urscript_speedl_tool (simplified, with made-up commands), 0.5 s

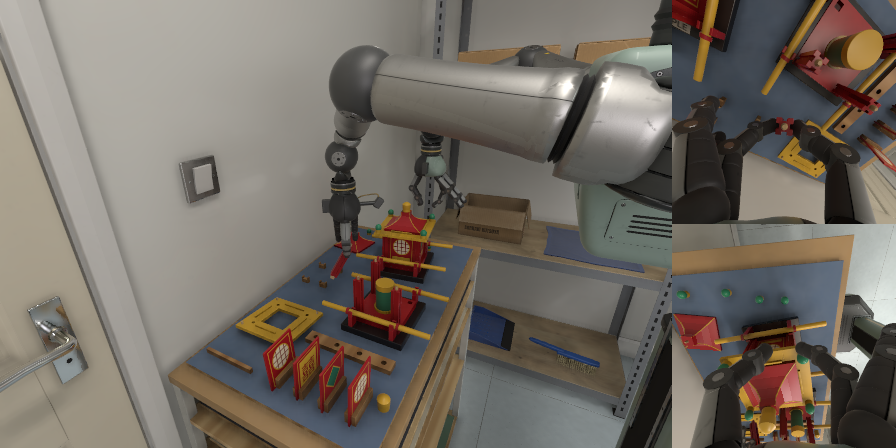R 268 364 1019, -1 100 0, 86 1 -51, 26, tips 0 -23 145, 23 102 129, 0 21 147, -23 103 129. L 9 397 786, 2 100 -4, -2 -4 -100, 12, tips 0 16 144, 23 -78 145, 0 -13 146, -23 -79 145. Base. Camera 556, -2 39 92, 100 5 0

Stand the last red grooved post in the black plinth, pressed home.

right: speedl(in_tool([0.001, 0.000, 0.000, 0.00, 0.00, 0.00]), a=5)
right: rq_move(203)
right: set_thumb([0.000, 0.000, 0.000])
right: set_index([0.000, 0.000, 0.000])
right: set_middle([0.000, 0.000, 0.000])
right: set_ring([0.000, 0.000, 0.000])
left: speedl(in_tool([0.181, -0.021, -0.076, -0.15, 0.50, 0.51]), a=5)
left: rq_move(255)
left: set_thumb([0.000, -0.002, 0.000])
left: set_index([0.000, 0.003, 0.001])
left: set_middle([0.000, 0.002, -0.002])
left: set_ring([0.000, 0.000, 0.000])
set_base([0.000, 0.000, 0.000])
